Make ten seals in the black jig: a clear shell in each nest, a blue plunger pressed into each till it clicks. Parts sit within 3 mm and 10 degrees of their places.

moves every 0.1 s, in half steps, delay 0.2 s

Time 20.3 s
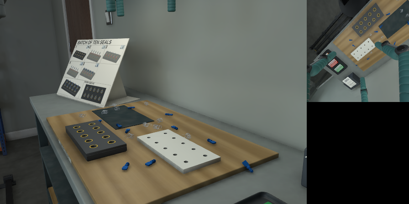C514 R486490385499600500451500587128e429404393

hold
R500504500
R500516500e500516500
R500530500e500532500
R500542500e500540500
R500550500e502540500
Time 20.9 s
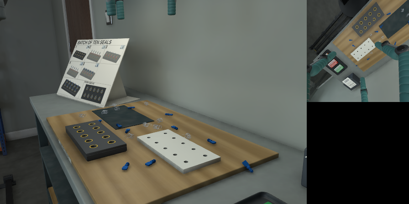C514 R486494385499600500451500587128e429407393

R500548500e502540500
R500540500e500538500
R500538502e500538500
R500536502e500538500
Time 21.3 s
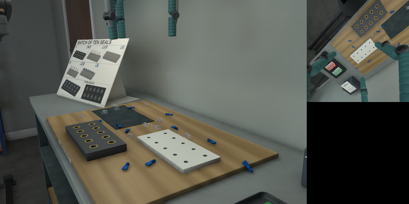C514 R486504385499600500451500587128e430416393

R500536500e500538500
R500538498e500540500
R500540500e500540500
R500540500e500540500
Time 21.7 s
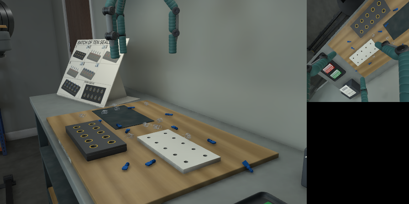C514 R486513385499600500451500587128e430425393

R500532500e498540500
R500518500e496530500
R500504500
hold
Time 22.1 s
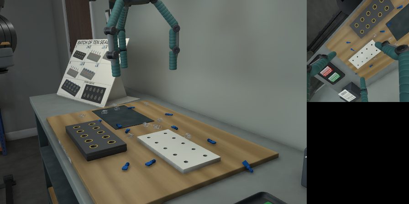C514 R486519385499600500451500587128e429433393

hold
hold
hold
R495516512500496500500
R488534527498492498460
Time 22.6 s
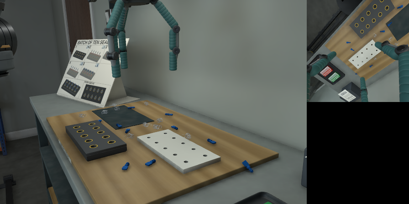C514 R486519385499600500451500587128e429433393

R479556551496490496460
R470574572494488494460
R465584584494486494460
R463584586494486492460
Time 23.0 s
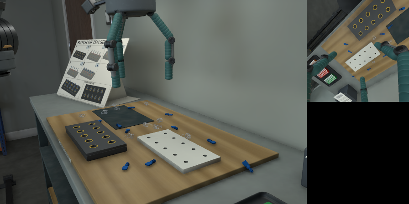C514 R482529393501600498445502584119e427432400

R465580580494486494460
R470574568494486496460
R481562545496490496460
R491548523500494498465
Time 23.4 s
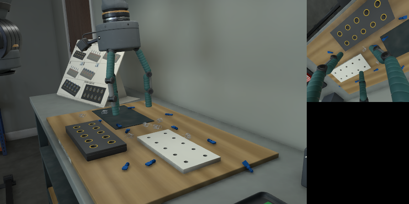C514 R474547411506600493437509577083e428433412

R496532508
R498520500
R500508500
R500502500
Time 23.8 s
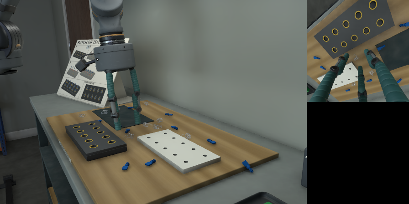C514 R472557415507599492434511574047e433435416

hold
hold
R500502500498498500489
R500508500498496500500
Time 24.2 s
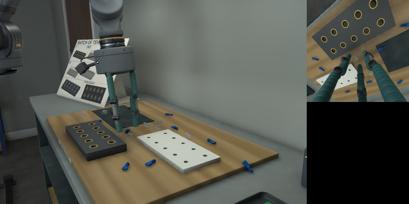C514 R472557415507599492434510575044e433435416

R502512500500494500500
R502512498500494502500
R500510498
R500510500500498500500
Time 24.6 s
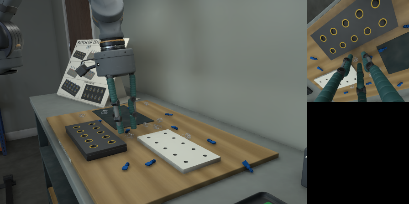C514 R472559415507599492431511572033e435436416

R500512500
R500512500
R500508500
R500506500
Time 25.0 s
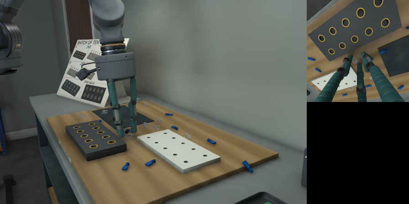C514 R472562415507599492431510571033e437438416

hold
R500500500500500500492
hold
hold
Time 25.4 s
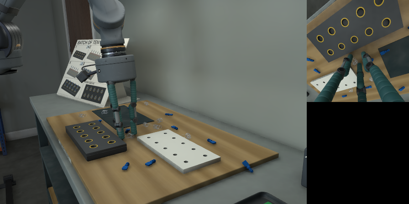C514 R472563415507599492431510571032e438438416

hold
hold
hold
R500488500
R500474500
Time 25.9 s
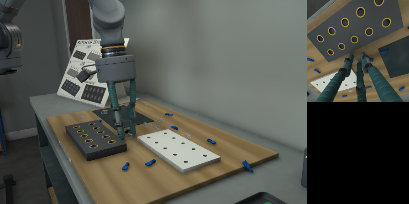C514 R472563415507599492431510571027e438438416

R500466500
R500466500498496500500
R498468498494480500500
R498472496490460499500
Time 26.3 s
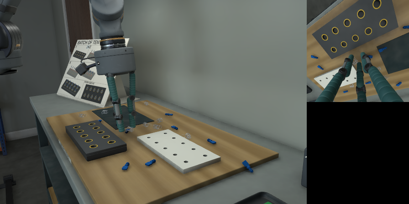C514 R472556415507599492430511570027e432435415

R495482490480436497500
R495492486470418498500
R493496484460416498500
R493496482456420497500
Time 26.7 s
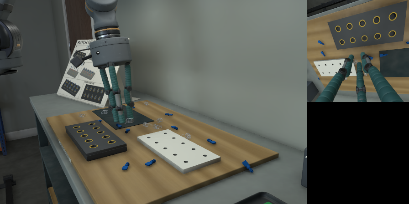C514 R471552413515597483407519531027e426432417

R495496488464440498500e489500525
R498496494476466499500e499502514
R500500492484478501500
R498500494486482503500
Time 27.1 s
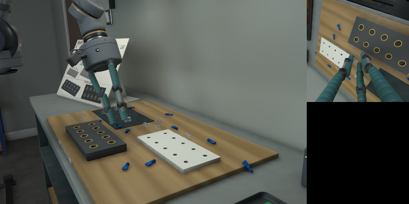C514 R470551410527591468404522481027e424432423

R498500498486482503500
R498500498486482501500e508506498
R498500496486482501500
R498498492486482501500e504506496
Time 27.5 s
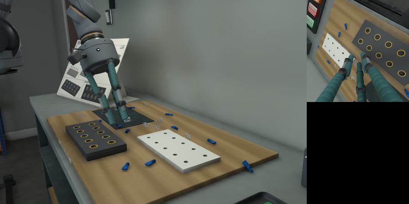C514 R470551410531587463408518465027e425433424

R496498494482478503500e504508500
R493500488465458510500e507518524
R493500480443438515500e509532550
R491498481429430520500e502548562
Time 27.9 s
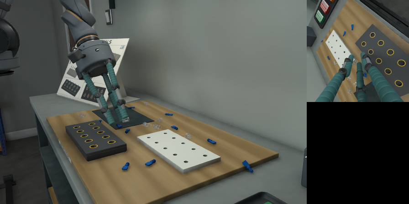C514 R469550407538581455418507444027e426435426

R491496481425434524500e496558570
R491496479422440529500e492566577
R493498480422446531500e488574569
R493498480420452537500
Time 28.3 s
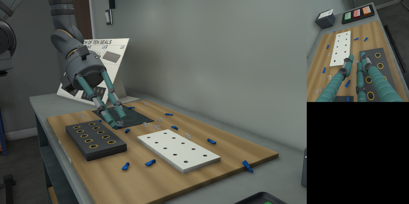C514 R468549402552559438457455421027e425447441

R491498479418458541500
R493500486426464542500
R496502492440472540500
R498508492460484528500
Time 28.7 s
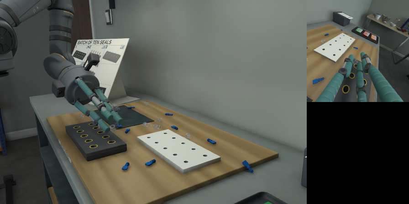C514 R466549398561535429500410456027e425465459

R500516494479492517500
R500518498
R500514500e477504455
R500508500e477498447
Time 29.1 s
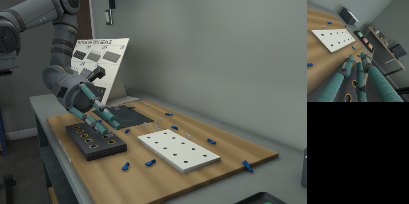C514 R466552397563529428517404476027e426473465

Re493498478
R500502502
hold
R500498500500500500500
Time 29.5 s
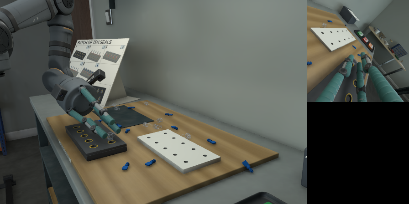C514 R466553397563529428517405475027e423472458

hold
hold
hold
hold
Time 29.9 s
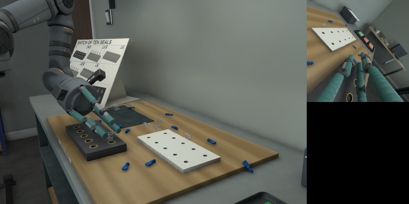C514 R466553397563529428517405475027e423472458

hold
R502506500
R502510500498500500500
R502508500
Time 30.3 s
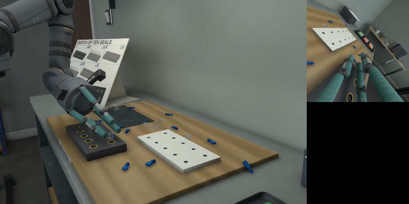C514 R466553397563529428517405475027e423473459

R502506500
R502504498
R502504498498500498500
R500506500492500496500
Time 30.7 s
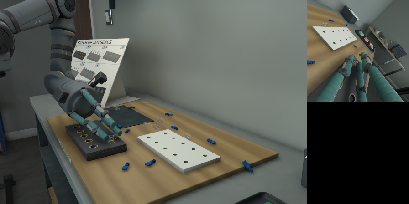C514 R467555397563529428517404476027e424475459

R498506504488500493500
R498504504
R498502502498498498500
hold
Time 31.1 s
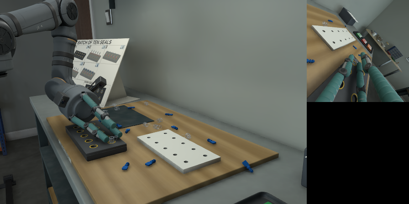C514 R467556397563521426513402483027e424482463

hold
R500500500500500500505
hold
hold
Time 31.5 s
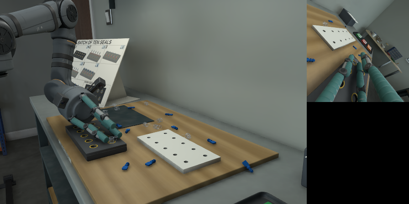C514 R466556397564521426513402483027e423482463

hold
R500498500
R500488500
R500474500
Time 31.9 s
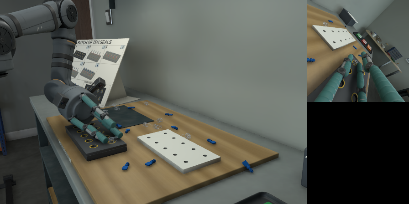C514 R466555397564521426513402483032e423482463

R500466500502502498500
R500468500506502496512
R500476500519506483500
R500484500538514468500e492462460
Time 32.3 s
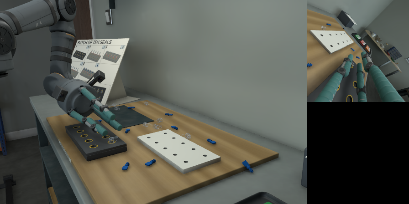C514 R466549397564522426511403480033e423474461

R500492498557522453500e491454444
R502498496571528444500
R502500498579536443500
R502500500583542447500
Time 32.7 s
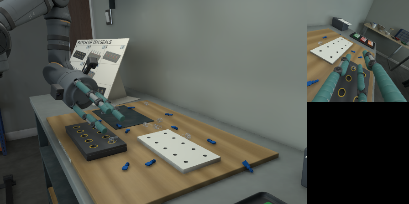C514 R467547397562532428475421444044e421464450

R502500500581548451500
R506500504582552455500
R513500515578558457500
R520500527576564460500
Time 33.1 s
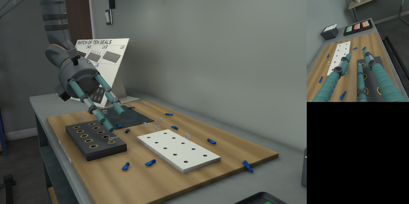C514 R467547397553554435431482430044e421451430

R528502540572570464500
R535502554570576466500e515490449
R540502562566580470500
R540502566563582474500
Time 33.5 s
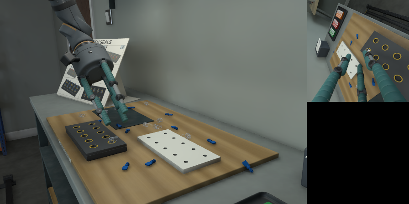C514 R473548406539575446408534480044e423445416

R544502570557586479500
R544502568551590483500
R542504566547594487500
R542504566543596489500
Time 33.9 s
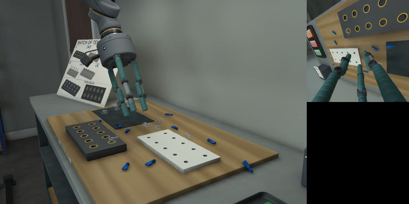C514 R482548421522590462428541556044e431448415

R542506568538598494500
R540506568534602498500e559548513
R538506564526602498500e555548519
R533506558518600499500
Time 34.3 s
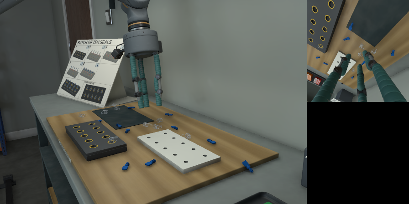C514 R491548436504598480493521598044e444456417

R525512549512586499500
R520520535508568500500
R511530517504540500500
R504538506502516500500
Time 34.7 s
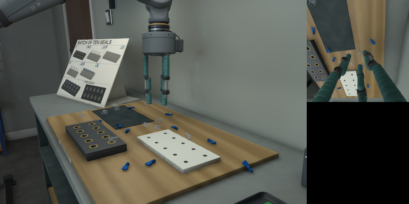C514 R497551446494599490555512583044e453464423

R500536502
R500526500
R498514500500500500500
R500506500
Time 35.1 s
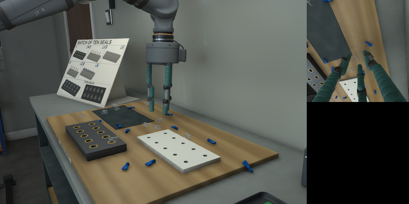C514 R498558447493599491561511579044e455468423

hold
R500500500
R500500500500500500489
R500504498
R502508496
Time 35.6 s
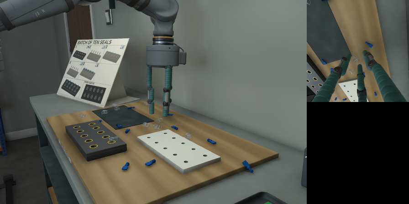C514 R498559447493599491561511578044e455468423

R502510496498500500500
R502510498
R500510500
R500512500
